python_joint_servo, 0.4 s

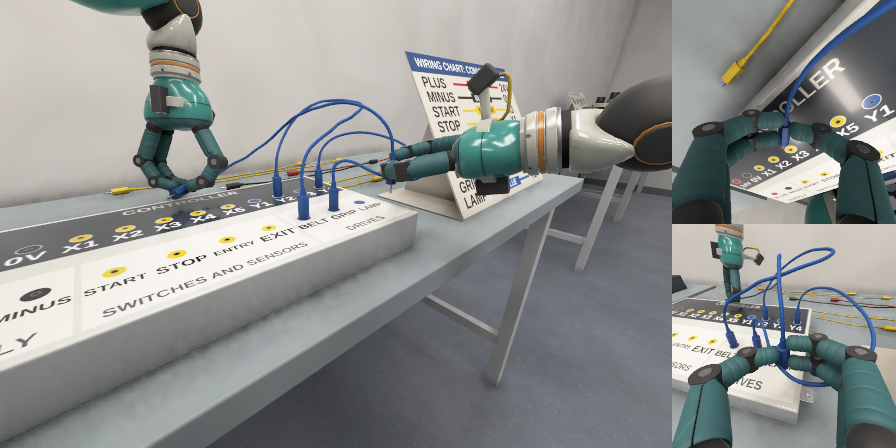R joints 61 66 -52 113 49 -10 109, 565 -70 908, 57 78 -26, 82 -58 3, 7, tips 0 -13 130, 12 10 131, -12 11 131. L joints 110 50 -92 61 109 -89 114, 589 218 867, -21 3 -98, -15 -99 1, 6, tips 0 13 129, 12 -8 129, -12 -12 131. Torso joints 418. Base. Head 0 23. Camera 193 0 984, 92 0 -39, 0 -100 0
right.servo_j([1.056, 1.160, -0.906, 1.975, 0.857, -0.167, 1.894])
right.gripper.move(0.007)
right.move_thumb(0.000, -0.013, 0.130)
right.move_index(0.012, 0.010, 0.131)
right.move_middle(-0.012, 0.011, 0.131)
left.servo_j([1.921, 0.866, -1.608, 1.059, 1.909, -1.560, 1.984])
left.gripper.move(0.006)
left.move_thumb(0.000, 0.013, 0.129)
left.move_index(0.012, -0.008, 0.129)
left.move_middle(-0.012, -0.012, 0.131)
torso.move(0.418)
base.move(0.000, 0.000, 0.000)
head.move(0.001, 0.401)

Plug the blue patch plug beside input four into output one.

right.servo_j([1.080, 1.180, -0.896, 1.997, 0.880, -0.191, 1.906])
right.gripper.move(0.000)
right.move_thumb(0.000, 0.001, 0.121)
right.move_index(0.012, -0.001, 0.124)
right.move_middle(-0.012, -0.002, 0.123)
left.servo_j([2.018, 0.866, -1.613, 1.008, 1.938, -1.663, 1.878])
left.gripper.move(0.000)
left.move_thumb(0.000, -0.005, 0.116)
left.move_index(0.012, 0.006, 0.121)
left.move_middle(-0.012, 0.006, 0.120)
